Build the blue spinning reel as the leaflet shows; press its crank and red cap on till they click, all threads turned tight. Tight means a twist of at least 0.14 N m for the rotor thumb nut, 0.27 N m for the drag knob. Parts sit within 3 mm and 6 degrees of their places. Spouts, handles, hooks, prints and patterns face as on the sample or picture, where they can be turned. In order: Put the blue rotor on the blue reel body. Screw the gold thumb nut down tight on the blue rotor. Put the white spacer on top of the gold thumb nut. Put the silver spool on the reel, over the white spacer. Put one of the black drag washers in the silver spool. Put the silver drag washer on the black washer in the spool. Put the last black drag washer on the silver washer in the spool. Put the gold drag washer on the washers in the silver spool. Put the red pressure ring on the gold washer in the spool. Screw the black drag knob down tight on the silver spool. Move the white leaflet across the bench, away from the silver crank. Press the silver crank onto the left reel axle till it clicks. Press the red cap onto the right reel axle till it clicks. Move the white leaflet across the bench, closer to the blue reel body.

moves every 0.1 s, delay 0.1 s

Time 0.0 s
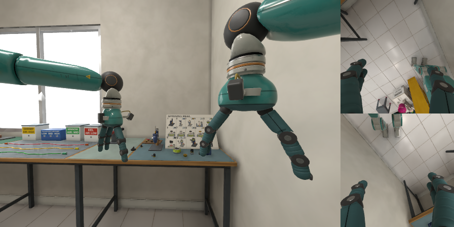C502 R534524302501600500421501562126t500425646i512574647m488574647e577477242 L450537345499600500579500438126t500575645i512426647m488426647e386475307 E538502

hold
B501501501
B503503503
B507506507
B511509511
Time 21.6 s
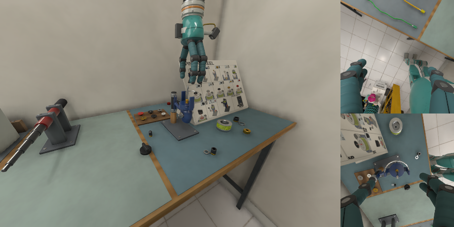C526 R515513344501600497524497403096t500443646i512556647m488556646e587459328 L407484196500600500562500578126t500575645i512426647m488426647e407452126 E454526

Ri500488501m500491502
Rt500503500i500488500m500488500
Rt500502500i500488500m500488500
Ri500488499m500488499
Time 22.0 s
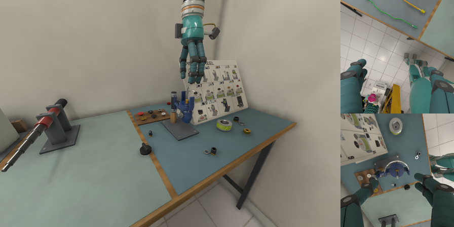C526 R515514344501600497524497403076t500451646i512543648m488545648e587459328 L407484196500600500562500578126t500575645i512426647m488426647e407452126 E454526

Rt500500499i500488499m500488499
Ri500488498m500488498
Ri500488498m500488498
Ri500489497m500490498
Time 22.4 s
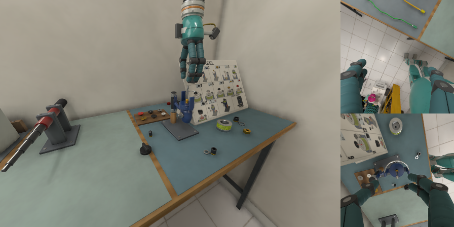C526 R515514344501600497524497403061t500451645i512529647m488530646e587459328 L407484196500600500562500578126t500575645i512426647m488426647e407452126 E454526

Rt500500501i500490498m500491499
Ri500491498m500491499
R501499500i500492498m500492498
R504497500501503500500i500492498m500492498
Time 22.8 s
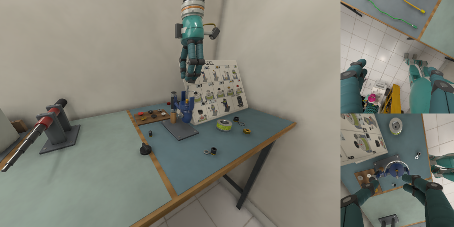C526 R515514344501600497524497403049t500451646i512516644m488518644e587459328 L407484196500600500562500578126t500575645i512426647m488426647e407452126 E454526

R510497499501507500500i500492498m500492498
R523509499502515500500i500493499m500492499
R534524498504522500500i500493498m500493498
R539532498505525500500i500492498m500492498
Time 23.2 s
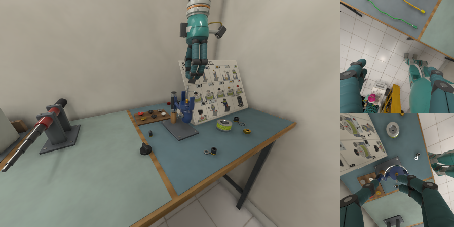C526 R520514344501600499512499401040t500451646i512507642m488509642e592457325 L407484196500600500562500578126t500575645i512426647m488426647e407452125 E454526

R540534498505527500500i500492498m500492498
R540533498504527500500i500494498m500493498
R540533498504527499500i500497499
R540533499504527498500
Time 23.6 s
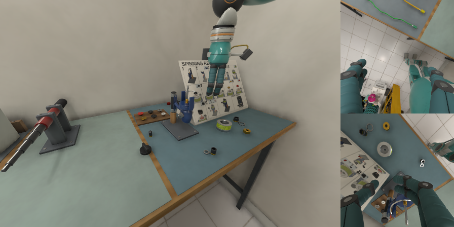C526 R538529343502600506472506404031t500451646i512499640m488500640e604449315 L407484196500600500562500578126t500575645i512426647m488426647e407452125 E454526

R540534499504527498500
R540534499504527497500
R540533498504527497500
R539532499503526497500
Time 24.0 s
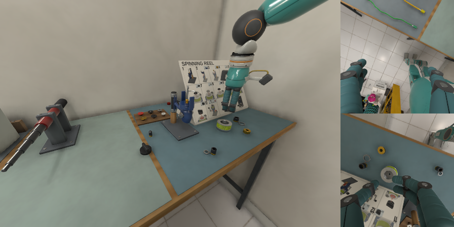C526 R556544342509599510436514424030t500451646i512498639m488498639e608445310 L407484196500600500562500578126t500575645i512426647m488426647e407452126 E454526

R535531499503524497500
R522527499502515497500
R509522500500506499500
R503513500500502500500
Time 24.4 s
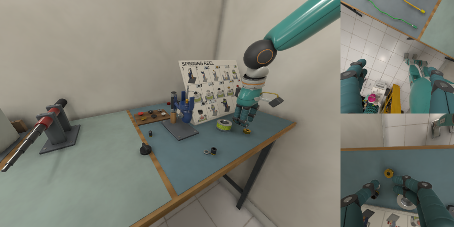C526 R571557341517598510416520450030t500451646i512498639m488498639e608448311 L407484196500600500562500578126t500575645i512426647m488426647e407452125 E454526

R500504500
hold
hold
hold
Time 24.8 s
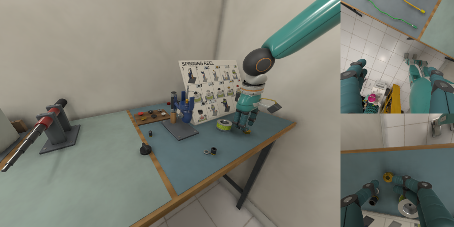C526 R572561341517598510415520451030t500451646i512498639m488498639e608450312 L407484196500600500562500578126t500575645i512426647m488426647e407452126 E454526

R504504500
R507508500
R506510500
R502510500
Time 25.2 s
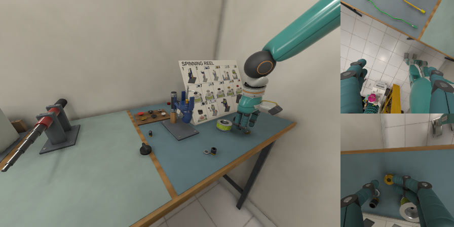C526 R573563342517598510415520451030t500451646i512498639m488498639e608450312 L407484196500600500562500578126t500575645i512426647m488426647e407452126 E454526

R502508500
R503506501
hold
hold
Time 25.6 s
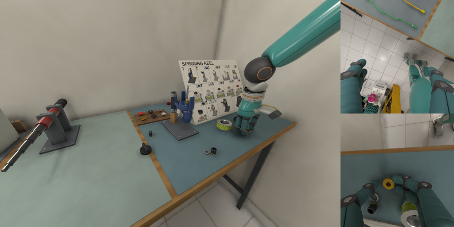C526 R574566342517598510415520451030t500451646i512498639m488498639e608452313 L407484196500600500562500578126t500575645i512426647m488426647e407452126 E454526

hold
Rt500512500
hold
Rt500511500
Rt500509500
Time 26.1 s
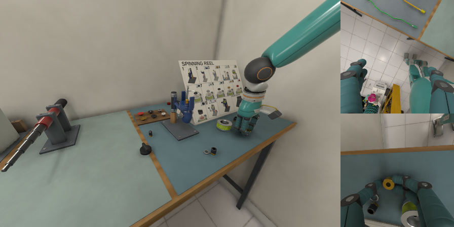C526 R574566342517598510415520451021t500459646i512498639m488498639e608452313 L407484196500600500562500578126t500575645i512426647m488426647e407452126 E454526

Rt500509500
Rt500509499
Rt500510499i500499499m500498499
Rt500510498i500498498m500497498
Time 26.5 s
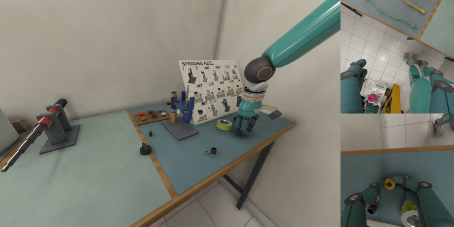C526 R574566342517598510415520451016t500466646i512499640m488499640e608452313 L407484196500600500562500578126t500575645i512426647m488426647e407452126 E454526

Rt500510498i500496497m500495497
Ri500494496m500493496
hold
hold
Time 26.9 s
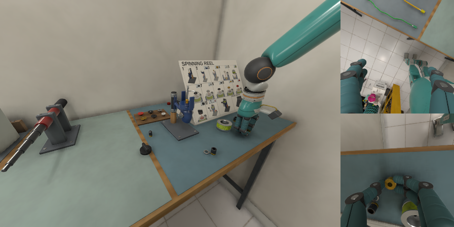C526 R574566342517598510415520451015t500468646i512499640m488500640e608452313 L407484196500600500562500578126t500575645i512426647m488426647e407452126 E454526

R500493500
R500483500
R500470501
R499460500
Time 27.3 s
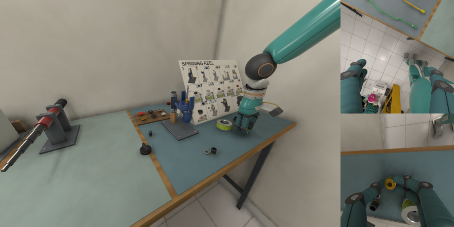C526 R574563342517598510415520451015t500467646i512499639m488499640e608450312 L407484196500600500562500578126t500575645i512426647m488426647e407452125 E454526

R493456499
R486456499500499499500e505484486
R473462500500497499500
R463470500499496500500
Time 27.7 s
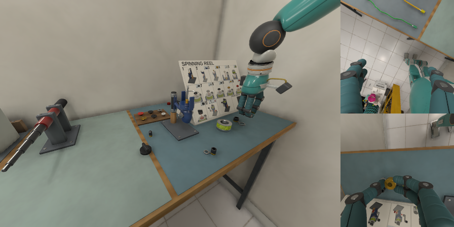C526 R571544342517598511415520451015t500467646i512499639m488499640e610439305 L407484196500600500562500578126t500575645i512426647m488426647e407452126 E454526

R457476499499495500500
R455477499500495500500
R455477499500495500500
R456477499500496500500
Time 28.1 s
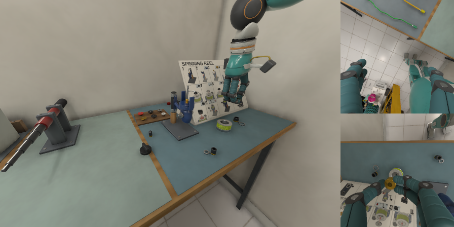C526 R553532341517598511419520445015t500467646i512499639m488499640e607445311 L407484196500600500562500578126t500575645i512426647m488426647e407452126 E454526

R456478499500496500500
R456478500500495500500
R456478500500495500500
R456478499500496500500
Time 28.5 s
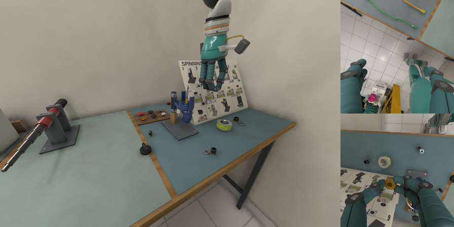C526 R533522341516598512423520439015t500467646i512499639m488499640e597456322 L407484196500600500562500578126t500575645i512426647m488426647e407452126 E454526

R458479499500496500500e461511519
R463483499500496500500
R476495499500497500500
R489507500
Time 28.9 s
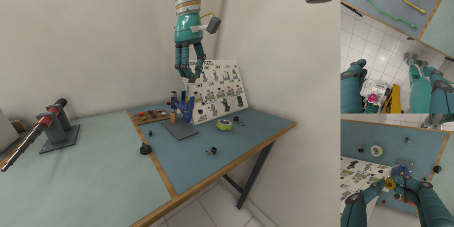C526 R515512341515598513427520434015t500467646i512499639m488499640e580461330 L407484196500600500562500578126t500575645i512426647m488426647e407452126 E454526

R498509501
R500505500
hold
hold
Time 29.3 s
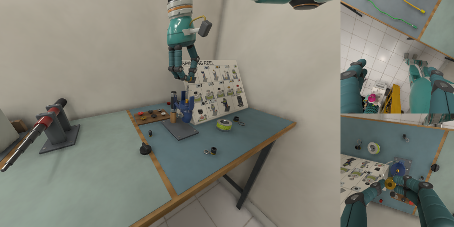C526 R512515341515598513428520434015t500467646i512499639m488499640e577463331 L407484196500600500562500578126t500575645i512426647m488426647e407452125 E454526

hold
hold
R501505500501500502500
R501510499501500503500
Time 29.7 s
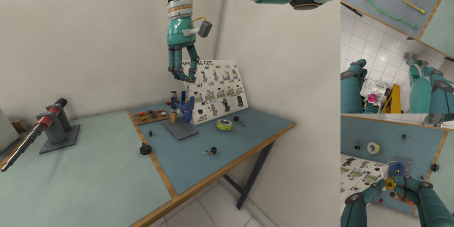C526 R512515341515598514428520434015t500467646i512499639m488499640e577463331 L407484196500600500562500578126t500575645i512426647m488426647e407452125 E454526

R501515499501500502500
R500519500
R500521501
R500519501
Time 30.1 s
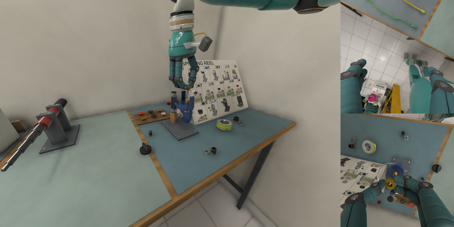C526 R512523341512598515428519434015t500467646i512499639m488499640e580465331 L407484196500600500562500578126t500575645i512426647m488426647e407452126 E454526

R500515500
R500511499
R500506499
R500502500
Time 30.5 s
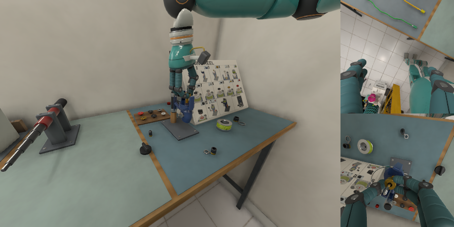C526 R512529341512598515427519434015t500467646i512499639m488499640e580468331 L407484196500600500562500578126t500575645i512426647m488426647e407452125 E454526

hold
hold
R500503500
R500507500499500499500
R500508499
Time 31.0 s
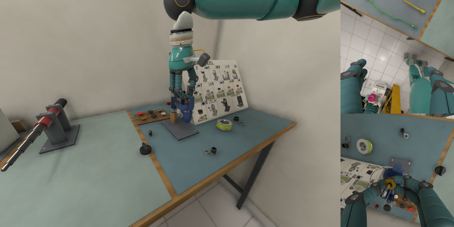C526 R512530341512598515428519434015t500467646i512499639m488499640e580468331 L407484196500600500562500578126t500575645i512426647m488426647e407452126 E454526

R500506500499502500500
R499503501500511500500
R498501502500522500500
R497501504500536500500
